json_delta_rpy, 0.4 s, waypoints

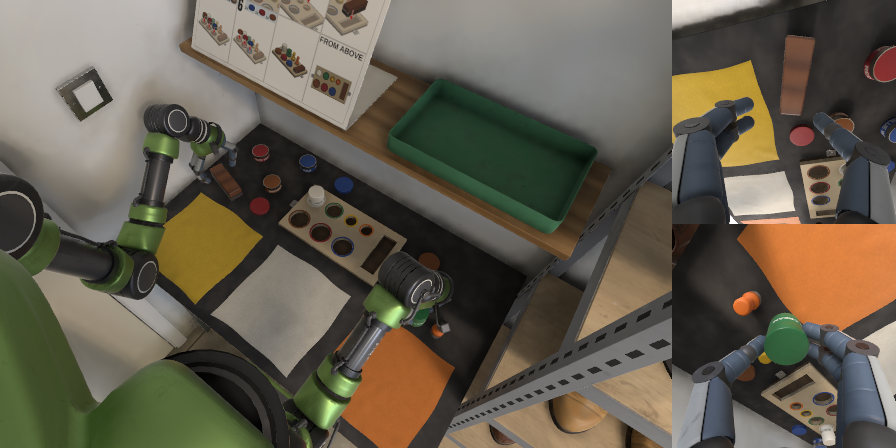R 498 -283 121, 0 0 -100, -82 58 0, 36, tips 0 -26 145, 12 27 147, -12 27 146. L 522 370 111, 0 0 -100, 96 -28 0, 66, tips 0 42 145, 12 -41 147, -12 -41 147. Base. Camera 131 -308 991, 43 30 -85, 59 -80 1

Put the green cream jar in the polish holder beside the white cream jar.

{"right": {"position": {"x": 46.8, "y": 154.7, "z": -12.8}, "rotation": {"roll": 0.3, "pitch": 0.2, "yaw": 17.1}, "grip": 0.17, "thumb": {"thumb_x": 0.0, "thumb_y": 15.3, "thumb_z": -4.7}, "index": {"index_x": 0.0, "index_y": -13.6, "index_z": -3.7}, "middle": {"middle_x": 0.0, "middle_y": -12.3, "middle_z": -2.8}}, "left": {"position": {"x": 0.1, "y": 0.0, "z": 0.0}, "thumb": {"thumb_x": 0.0, "thumb_y": 0.3, "thumb_z": 0.0}, "index": {"index_x": 0.0, "index_y": -0.4, "index_z": 0.0}, "middle": {"middle_x": 0.0, "middle_y": -0.4, "middle_z": 0.0}}, "base": {"forward": -0.2, "left": -0.1, "turn_left": 0.0}}
